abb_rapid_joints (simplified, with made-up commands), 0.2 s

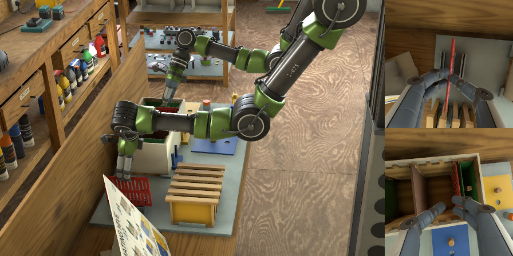R joints 9 14 90 37 -90 80, 625 -246 181, 34 -10 -94, -5 -99 9, 12, tips 0 -15 145, 12 14 147, -12 14 146. L joints 2 26 69 34 -88 85, 661 198 147, 16 11 -98, 1 -99 -11, 0, tips 0 8 144, 12 -7 146, -12 -8 146. Torso joints 825. Base. Camera 197 1521 1089, 16 -85 -49, -99 -16 -4
T_ROB_R: MoveAbsJ [9.0,14.0,90.0,37.0,-89.6,80.1], v10, fine, tool0;
T_ROB_R: g_MoveTo 11.8;
T_ROB_R: Set_thumb [0.0,-14.9,144.9];
T_ROB_R: Set_index [11.5,14.1,146.6];
T_ROB_R: Set_middle [-11.5,13.9,146.1];
T_ROB_L: MoveAbsJ [2.4,25.8,68.9,34.1,-87.9,85.0], v10, fine, tool0;
T_ROB_L: g_MoveTo 0.0;
T_ROB_L: Set_thumb [0.0,8.3,144.5];
T_ROB_L: Set_index [11.5,-7.3,146.1];
T_ROB_L: Set_middle [-11.5,-7.5,145.8];
Set_torso [824.6];
Set_base [0.0,0.0,0.0];

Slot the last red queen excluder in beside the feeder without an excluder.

T_ROB_R: MoveAbsJ [6.7,10.5,95.6,38.9,-92.5,84.6], v200, fine, tool0;
T_ROB_R: g_MoveTo 12.7;
T_ROB_R: Set_thumb [0.0,-15.8,145.9];
T_ROB_R: Set_index [11.5,14.0,146.5];
T_ROB_R: Set_middle [-11.5,14.3,146.1];
T_ROB_L: MoveAbsJ [1.3,25.8,76.8,34.3,-93.6,90.2], v200, fine, tool0;
T_ROB_L: Set_thumb [0.0,-5.2,137.6];
T_ROB_L: Set_index [11.5,3.3,141.3];
T_ROB_L: Set_middle [-11.5,2.6,141.6];
Set_base [0.0,0.1,0.0];
